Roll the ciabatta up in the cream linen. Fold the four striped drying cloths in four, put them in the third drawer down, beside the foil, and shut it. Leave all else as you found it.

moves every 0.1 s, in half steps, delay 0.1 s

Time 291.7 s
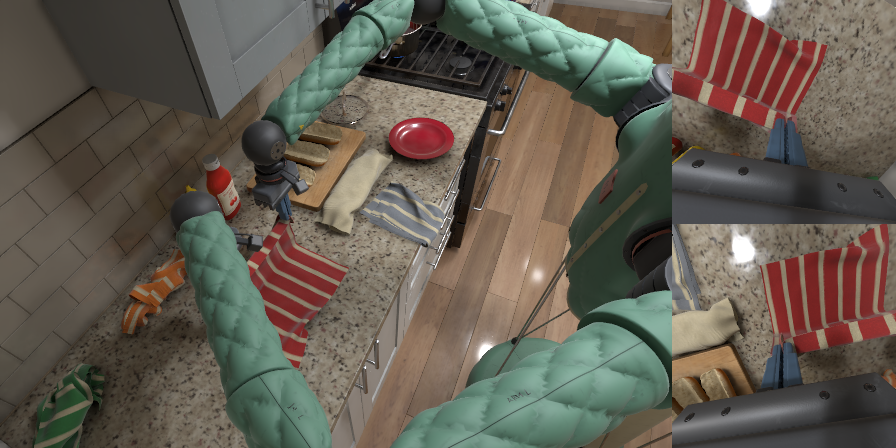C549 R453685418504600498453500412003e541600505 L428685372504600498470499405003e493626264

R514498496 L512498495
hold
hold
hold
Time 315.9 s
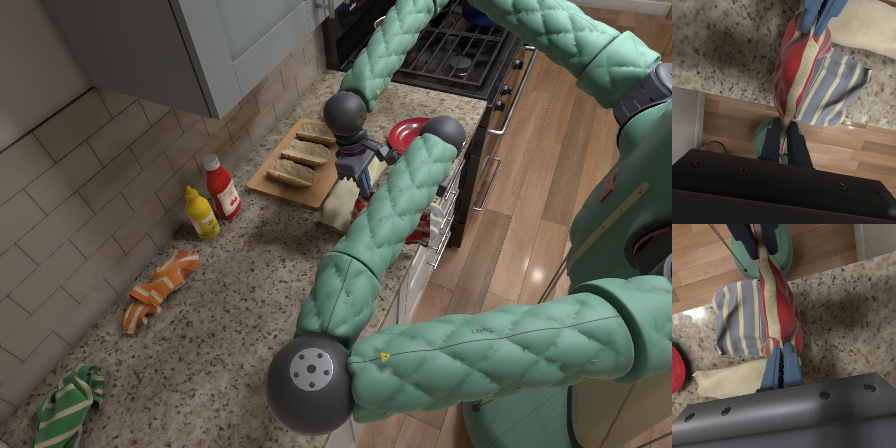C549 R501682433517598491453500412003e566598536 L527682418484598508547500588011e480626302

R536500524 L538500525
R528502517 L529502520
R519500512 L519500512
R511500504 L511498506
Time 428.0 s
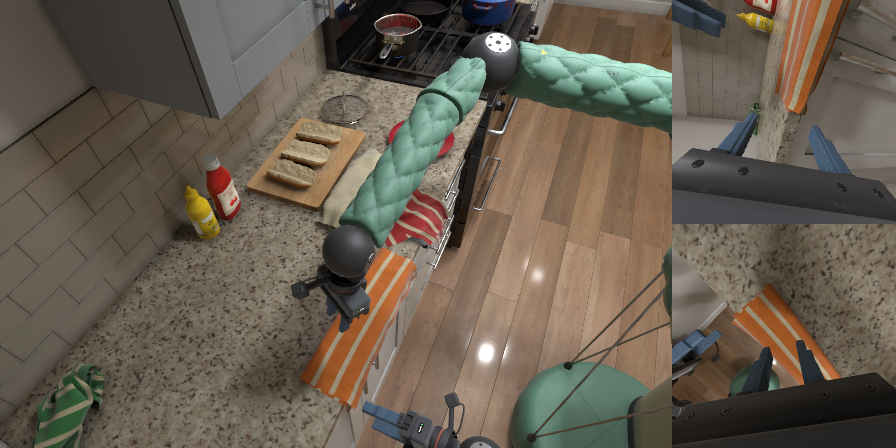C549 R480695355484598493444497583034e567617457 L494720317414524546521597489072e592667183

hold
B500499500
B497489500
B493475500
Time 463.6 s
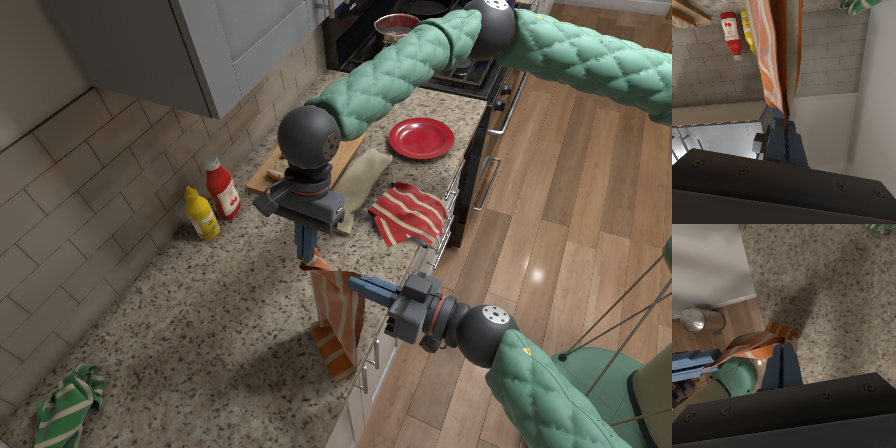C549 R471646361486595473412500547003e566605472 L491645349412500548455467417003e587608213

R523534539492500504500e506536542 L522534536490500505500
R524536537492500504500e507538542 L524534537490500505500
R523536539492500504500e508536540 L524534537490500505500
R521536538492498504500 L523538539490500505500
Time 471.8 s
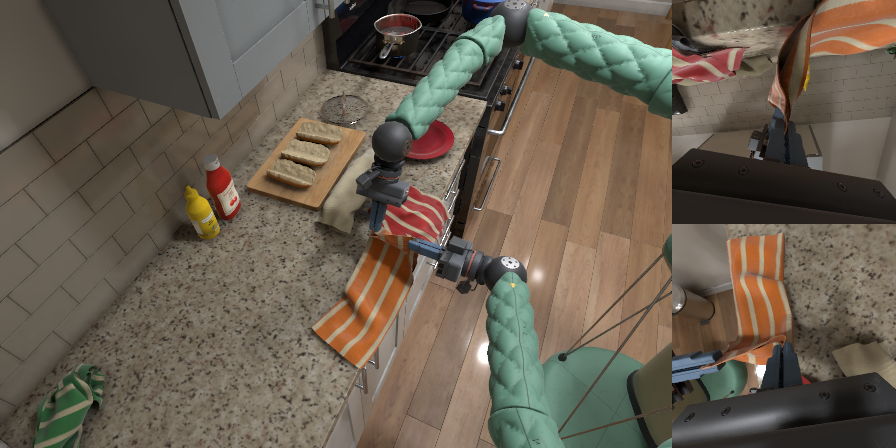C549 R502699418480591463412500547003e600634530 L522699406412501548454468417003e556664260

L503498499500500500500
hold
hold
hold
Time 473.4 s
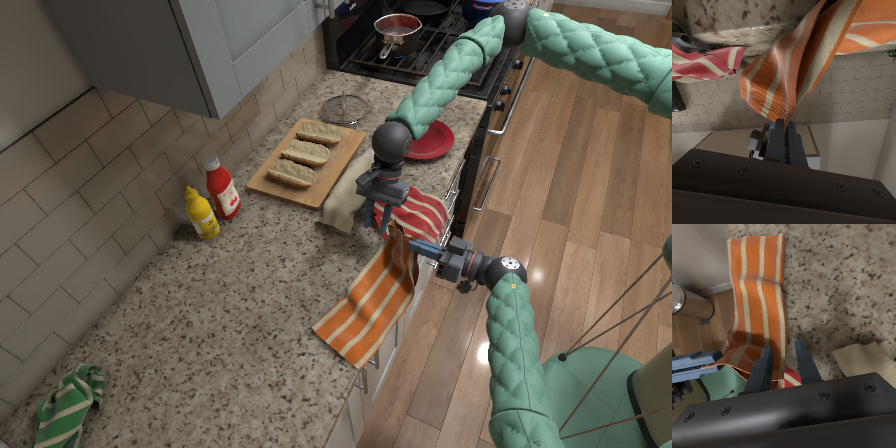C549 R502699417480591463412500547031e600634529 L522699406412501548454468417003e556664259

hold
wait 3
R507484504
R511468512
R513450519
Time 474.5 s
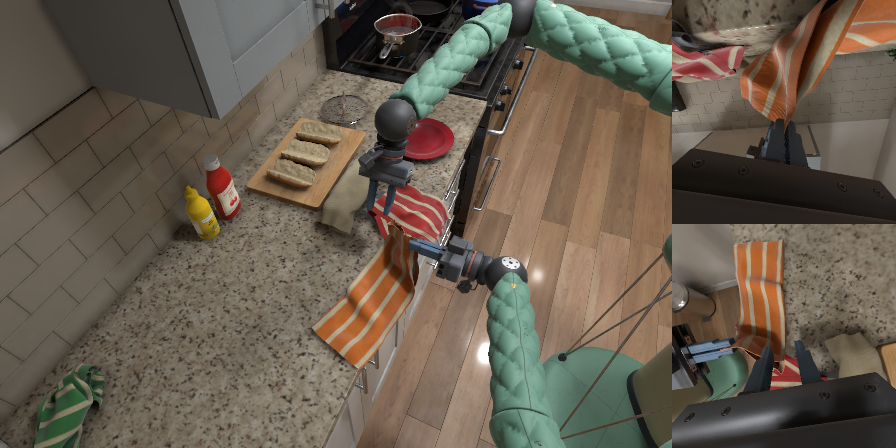C549 R504686421482592466412500547031e602627531 L522699406412501548454468417003e556664259

R474478464515500492500
R465478451518502491500
R458478442518502491500
R452482434517500493500e420478403
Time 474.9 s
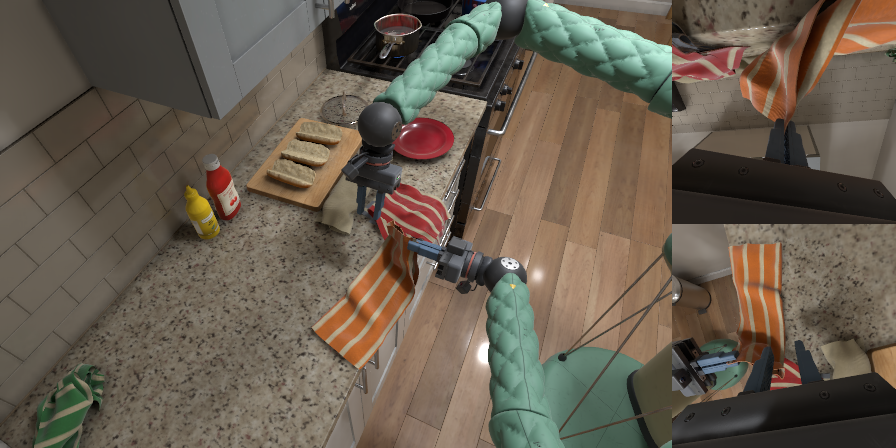C549 R495682410489597479412500548031e589622517 L522699406412501548454469417003e556664259

R450486434515500492500e424480398
R451486432515500492500e424486390
R452492432515500492500e430494389
R458494436514500494500e439498394
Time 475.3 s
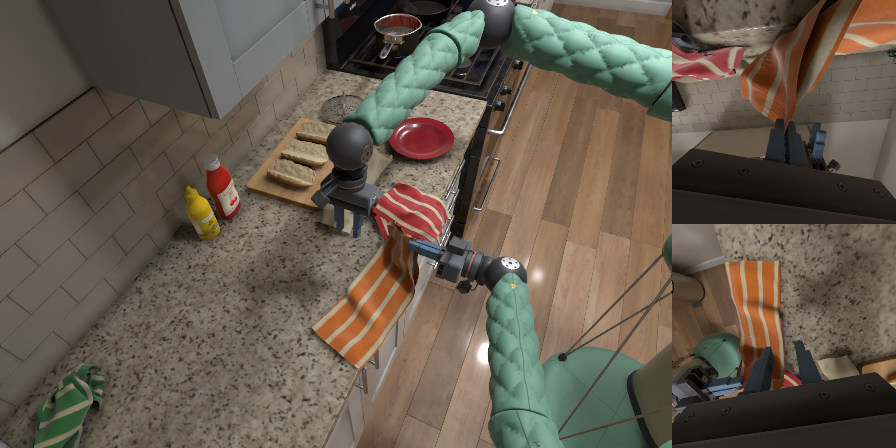C549 R484681398495599488412501548031e575616497 L522699406412501548454468417003e556664260

R463496440512500495500e450500402
R466502443507502498500
R465506445504502499500
R465512445504500499500
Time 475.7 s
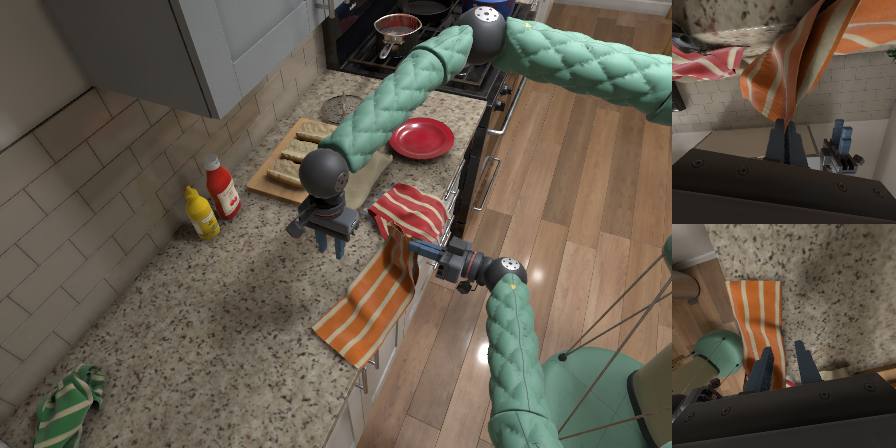C549 R476681385498600495412500548031e566616479 L522699406412501548454469417003e556664260

R467518445504500499500
R467524445504500499500e465528407
R469526446504500499500e469526406
R471528447504500499500e472530405
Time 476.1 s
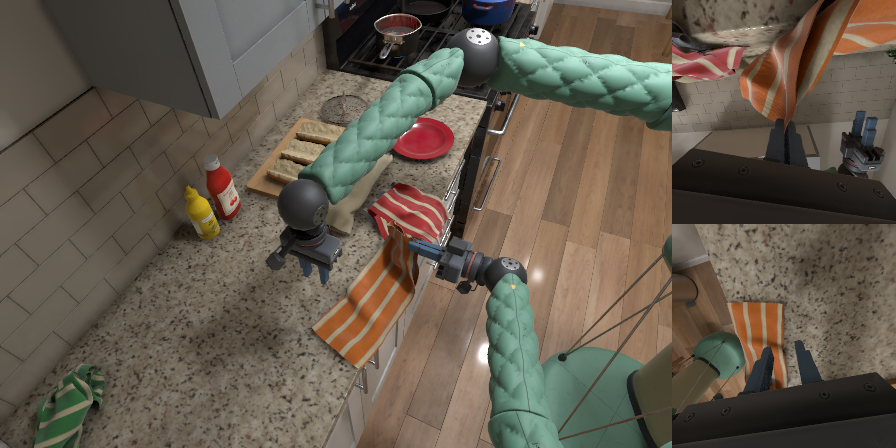C549 R468687373499600498412500548031e560619462 L522699405412501548454469417003e556664259

R474526452504500499500
R481522462
R488514477502500501500
R497506491
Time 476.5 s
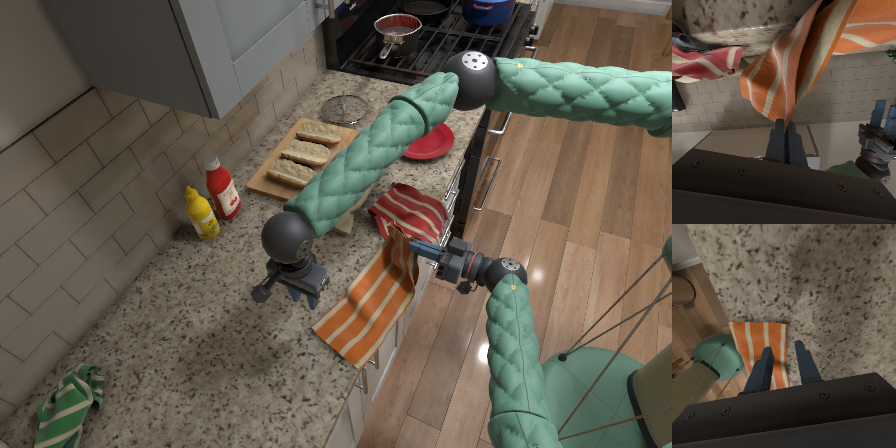C549 R463692364500600501412500548031e556623450 L522699405412501548454469417003e556664260

R503500499
hold
hold
hold
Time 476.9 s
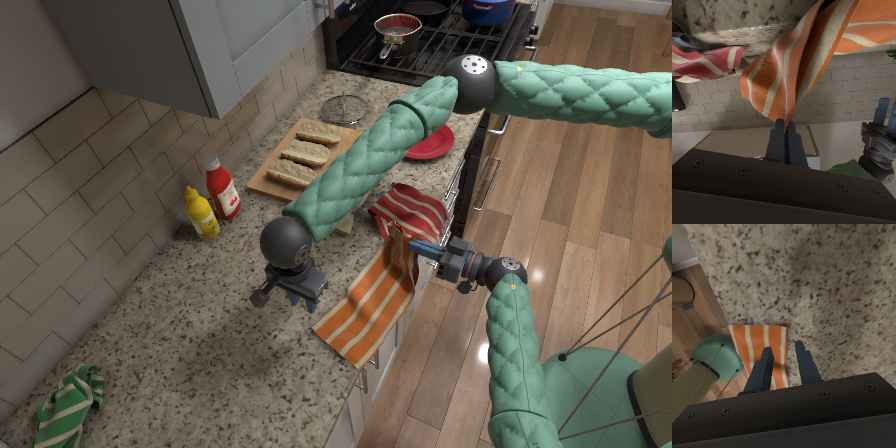C549 R463693364500600501412500548031e556623449 L522699405412501548454469417003e556664260

L502498501
R503496503
R502496507
hold
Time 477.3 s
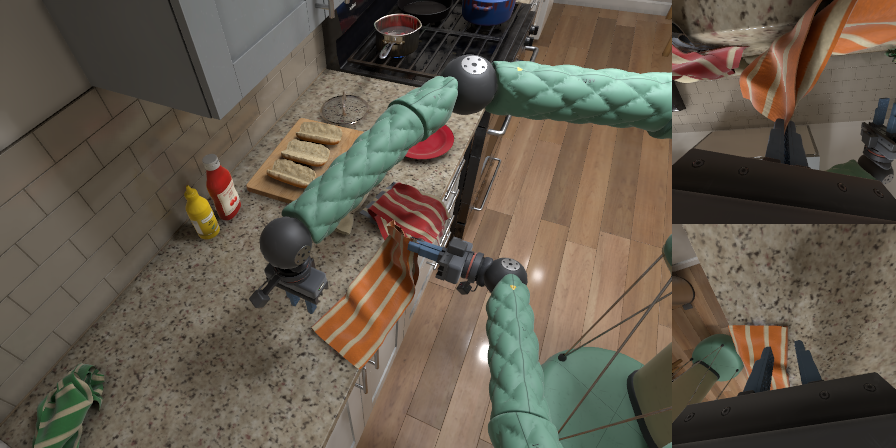C549 R463693364500600501412500548031e556623450 L522699405412501548454469417003e556664259

hold
hold
hold
R512490514500496500522
R522480530500490500500
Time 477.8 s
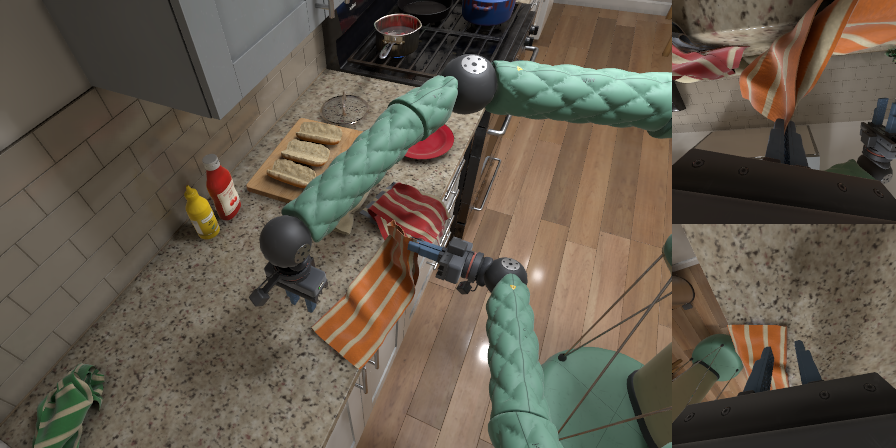C549 R463693364500600501412500548031e557623451 L522699405412501548454469417003e556664259

R532472550498484499500e509494543
R542468564498478499500
R548466574500476500500
R551472575500474500500
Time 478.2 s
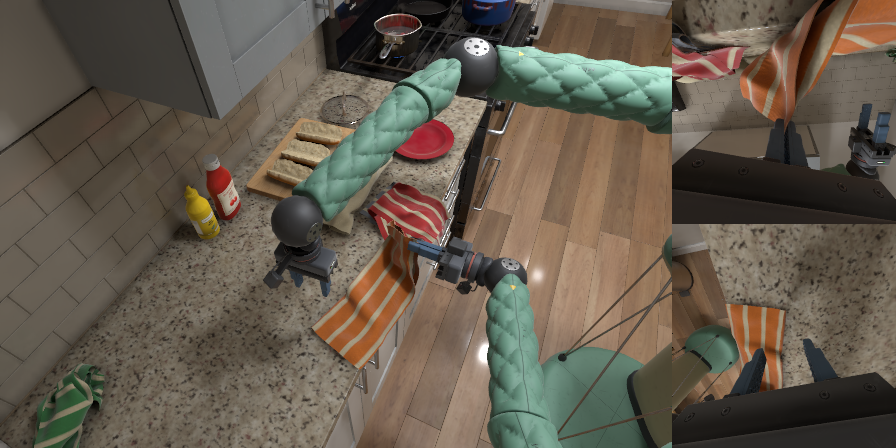C549 R470687376500600500406500535053e561618468 L522699405412501548454469417003e556664259

R553478571498474499500e524498571
R553482571499474497500e528498570
R552488567501474498500e528502564
R555494570500474500500
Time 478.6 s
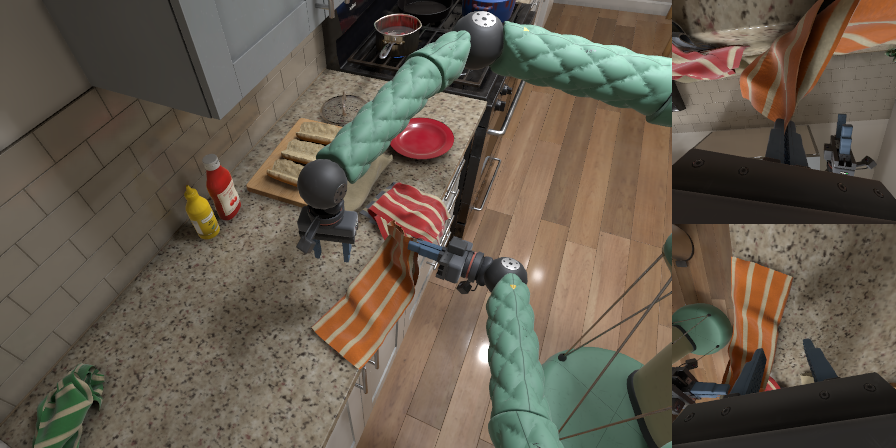C549 R481683391500600500401500516053e569616486 L522699405412501548454469417003e556664259

R555496566500474500500
R555502566501474498500
R557510564501472498500e532514557
R558518561500472500500
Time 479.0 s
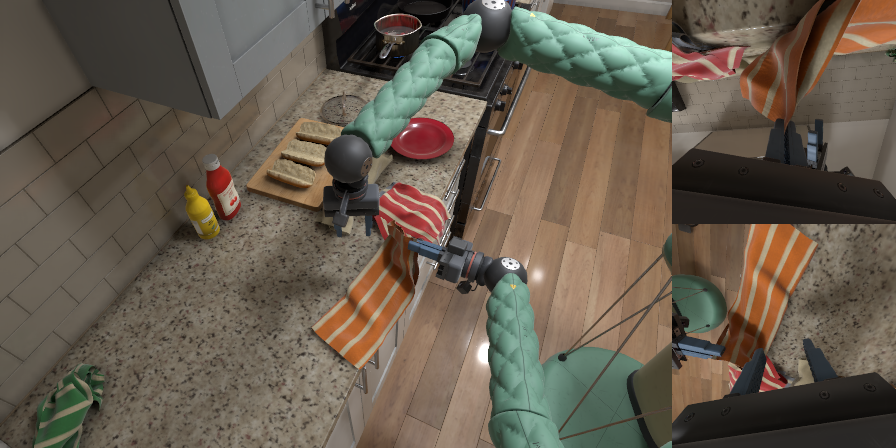C549 R493684406500600500400500496053e579617503 L522699406412501548454468417003e556664259

R559526557500474500500
R560534555501474498500
R560540555501474498500
R556540547500476500500e533524542
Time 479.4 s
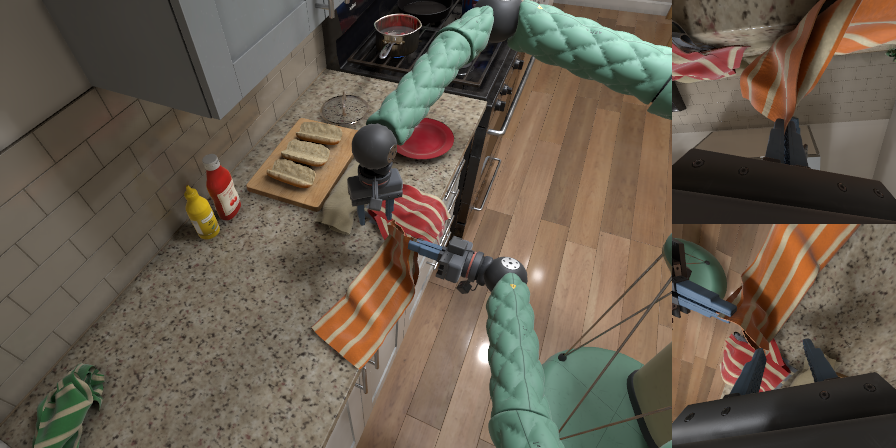C549 R506691419500600500403500476053e589621517 L522699406412501548454468417003e556664259

R543532535500480500500
R531520522501486498500
R516510509
hold
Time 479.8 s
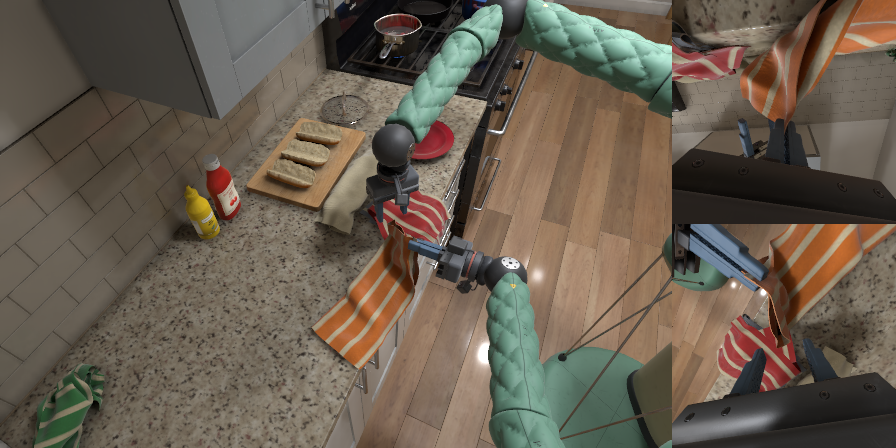C549 R514698426500600500407500463053e594624523 L522699406412501548454468417003e556664259

hold
hold
hold
hold
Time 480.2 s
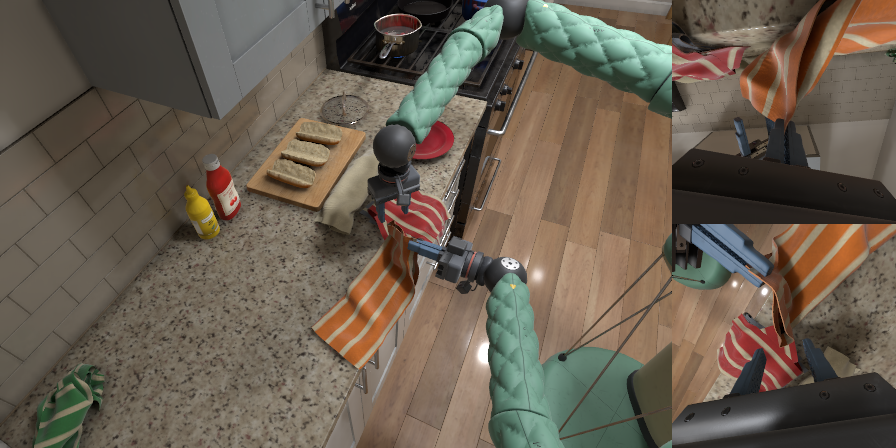C549 R514698427501600500407500463053e594624523 L522699406412501548454468417003e556664259

R503496497
R502494494
hold
R503496497
hold
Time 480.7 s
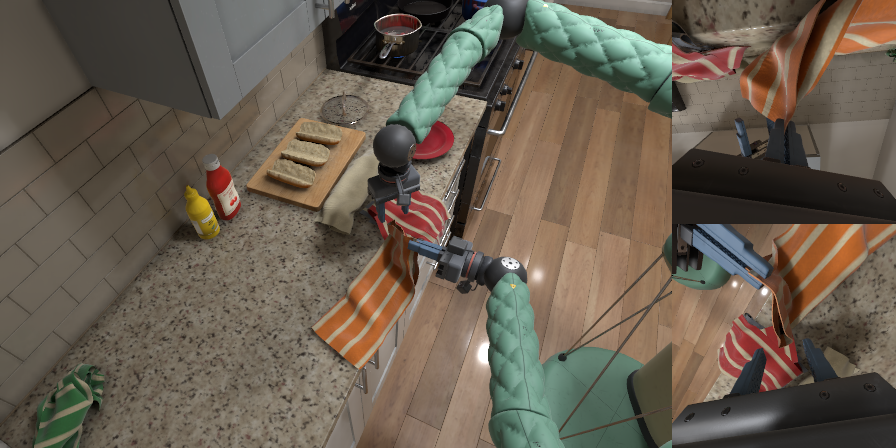C549 R514698426501600500407500463053e594623523 L522699406412501548454468417003e556664259

hold
R503504499
R501514496
R501526496
R503536497501500503500
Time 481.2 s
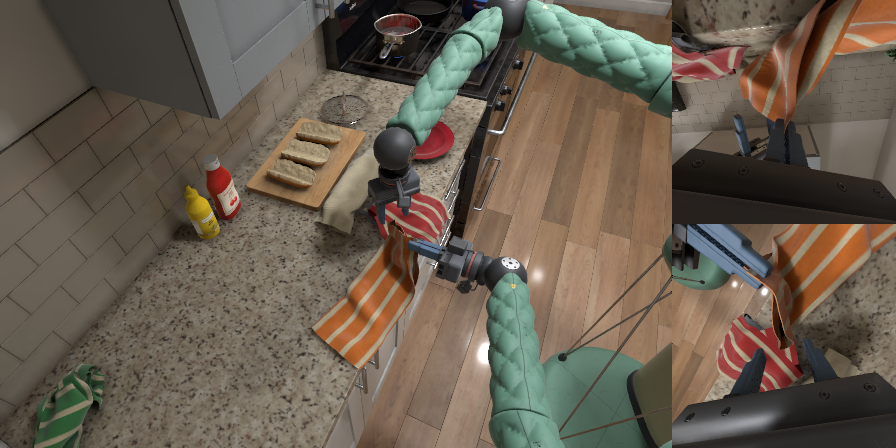C549 R514702426500600500407500463053e593625523 L522699406412501548454468417003e556664259

R503540497
R503536497e485520487
R503528497e488514490
R503518497
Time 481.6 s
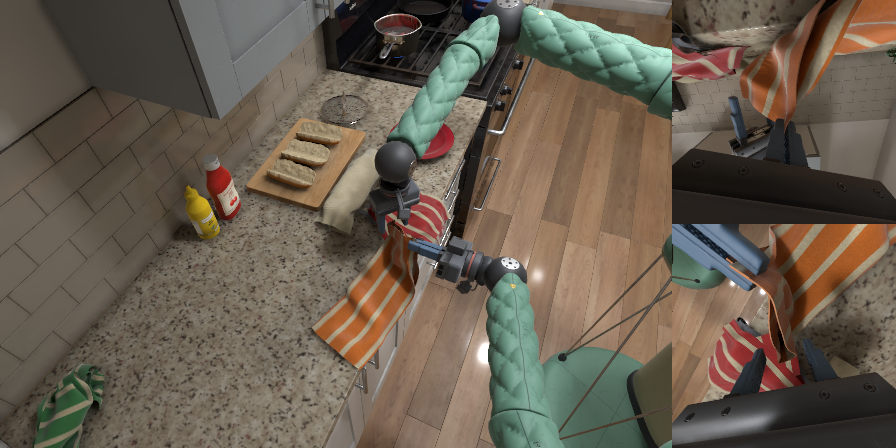C549 R514710426500600500407500463053e593628522 L522699406412501548454468417003e556664259

R503508497
hold
hold
R503496499500500500493
hold
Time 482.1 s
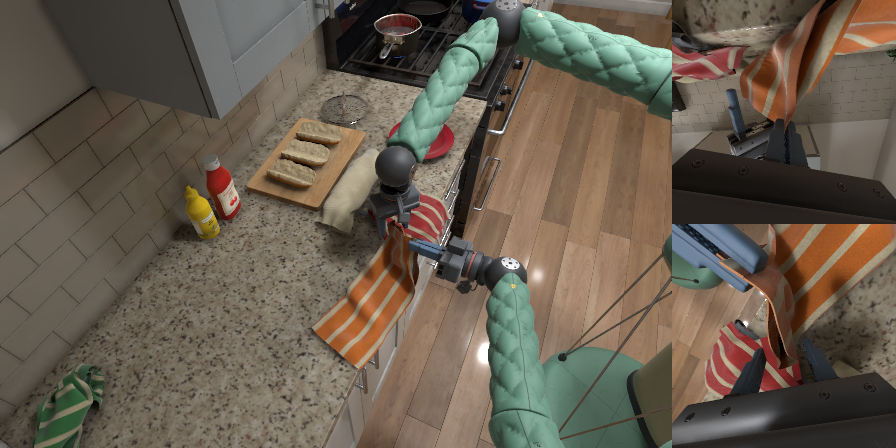C549 R514711426500600500407500463053e592629522 L522699406412501548454468417003e556664259

R503496499500500500493
hold
R501496496500500500493
hold
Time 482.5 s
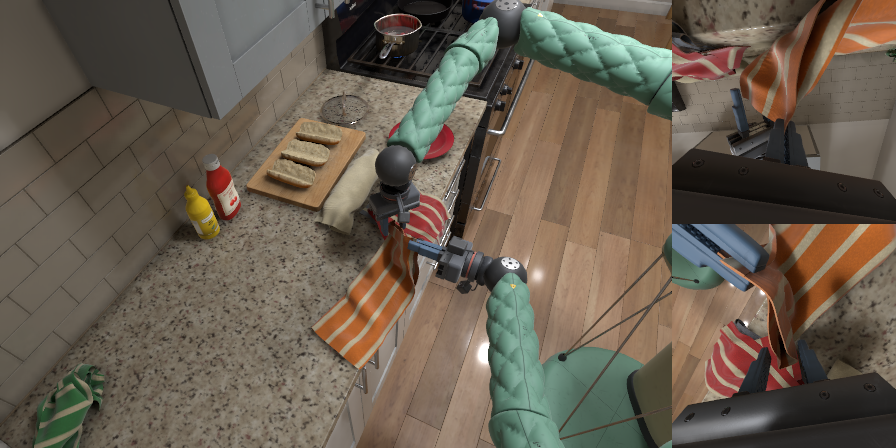C549 R514711426500600500407500463032e592629522 L522699406412501548454468417003e556664259

R503496499500500500493
hold
R503496499500500500493
hold
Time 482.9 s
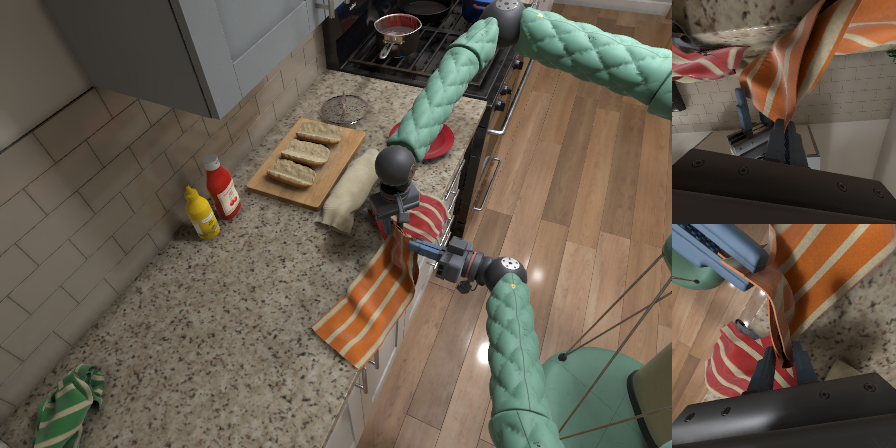C549 R514711426500600500407500463018e593629522 L522699406412501548454468417003e556664259

R501498496500500500493
hold
R503496499502500501496
hold
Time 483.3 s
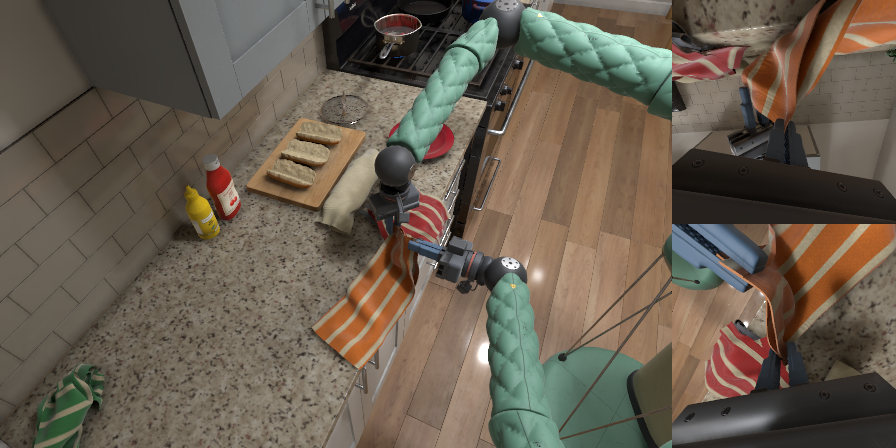C549 R514711426500600500407500463010e592629522 L522699406412501548454468417003e556664259

R503496499499500502497
hold
R503498499500500500500
hold
